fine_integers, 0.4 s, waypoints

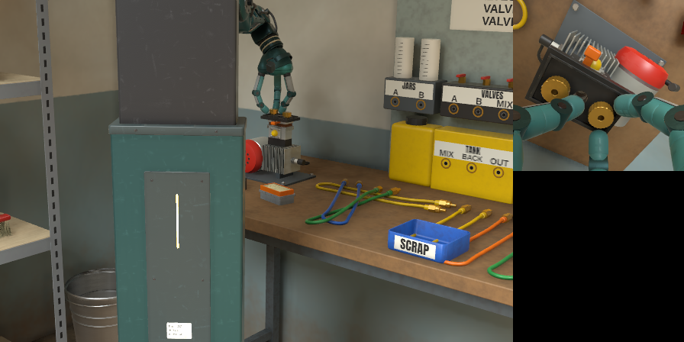R 564 -170 192, 0 0 -100, 62 79 0, 31, tips 0 -23 152, 21 12 152, -21 12 152. Base. Camera -1410 -170 505, 97 2 -24, 3 -100 1
56387,-16950,19226,10223,29700,5,3128,0,-2346,15202,2137,1234,15203,-2051,1184,15236,0,0,0

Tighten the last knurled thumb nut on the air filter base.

56368,-16771,19311,3052,31267,26,3133,0,-2323,15202,2161,1217,15197,-2088,1175,15233,-11,0,0
